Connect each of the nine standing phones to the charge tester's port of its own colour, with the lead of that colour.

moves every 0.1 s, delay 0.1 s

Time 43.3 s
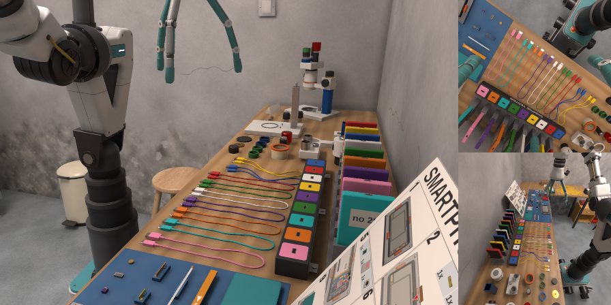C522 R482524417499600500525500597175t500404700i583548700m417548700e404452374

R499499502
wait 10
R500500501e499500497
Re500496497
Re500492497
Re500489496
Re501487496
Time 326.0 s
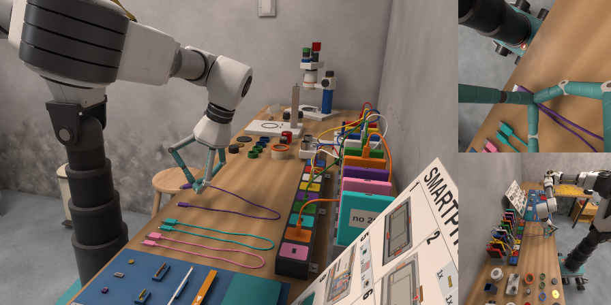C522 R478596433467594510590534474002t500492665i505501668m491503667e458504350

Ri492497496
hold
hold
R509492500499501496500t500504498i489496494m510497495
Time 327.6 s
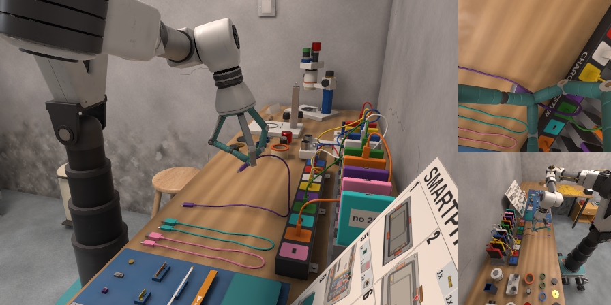C522 R517582427530595498590471467000t500494664i505500668m492502667e455499347

R536498495496502478500
R536499495496502478500e499515501
R536500495496502478500e499518502
R537502495496502478500e499521502
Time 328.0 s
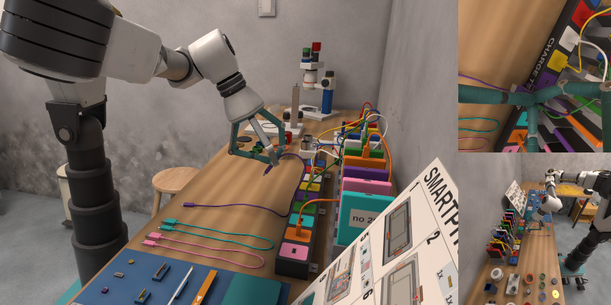C522 R533581424556583493577445467000t500494664i505500668m492502667e455504348

R537505495496502479500e499525503
R535508495497502480500e500524505
R531511496497502483500
R523512497498501486500
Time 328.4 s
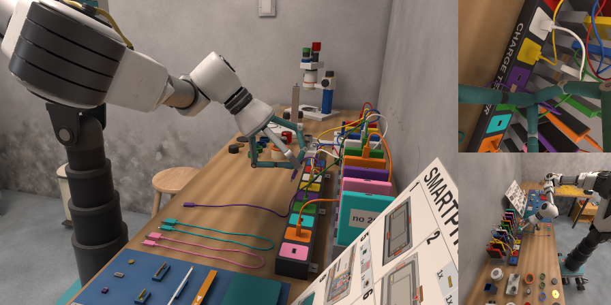C522 R545583422571570489564430467000t500494664i505500668m492502667e456512350

R515513498498501490500
R508511499
R503508501
hold
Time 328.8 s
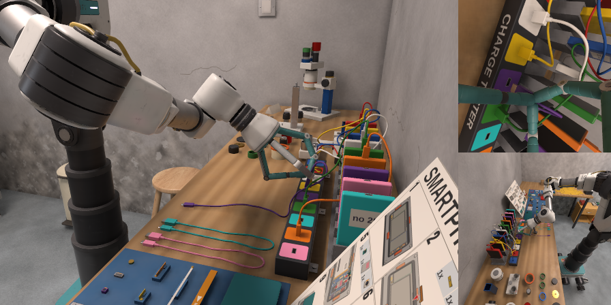C522 R549587421576564487557425468000t500494664i505500668m492502667e456517352

hold
hold
R500503501499499500500
R502507502498499500500
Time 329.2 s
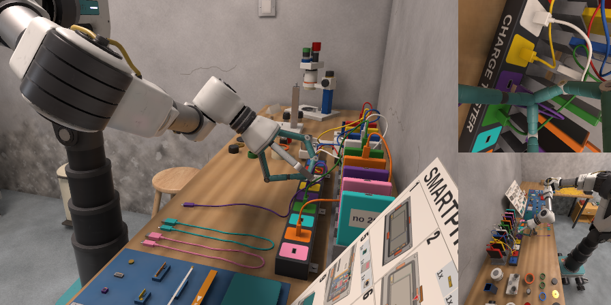C522 R549588421576563487557424468000t500494664i505500668m492502667e456518352

R502508501
R502506500
R502503499
R502501499
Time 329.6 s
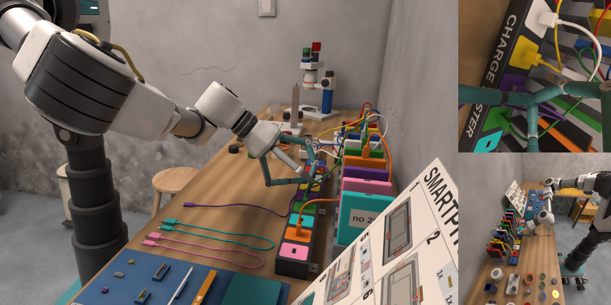C522 R550590421576563487557424469000t500494664i505500668m492501667e456519353

R501501500
R499501501t500505498
R497501502
R495501502
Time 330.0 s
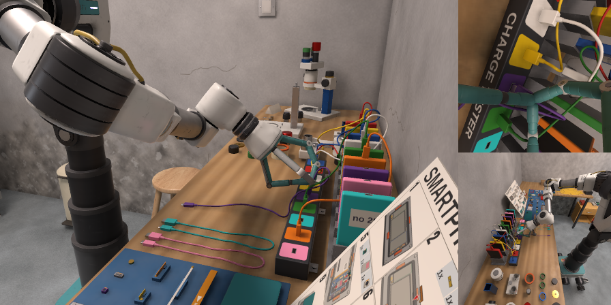C522 R550591421576563487557424469000t500494664i505501668m492502667e456520353

R493501503
R493501503
hold
hold
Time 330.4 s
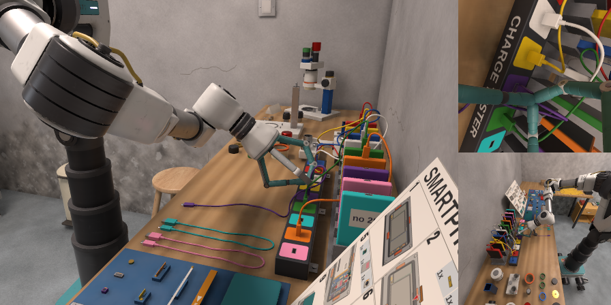C522 R549591421576563487557424469000t500494664i505501668m492502667e456520353

Ri485494491
R498500501
Rt500505497
Rm514495492
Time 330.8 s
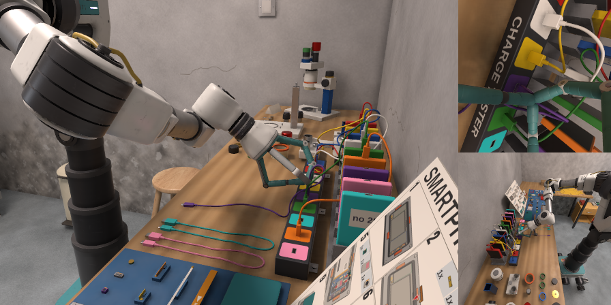C522 R549591421576563487557424469000t500494664i505500668m492502667e456520353

hold
hold
R499499501
hold
hold
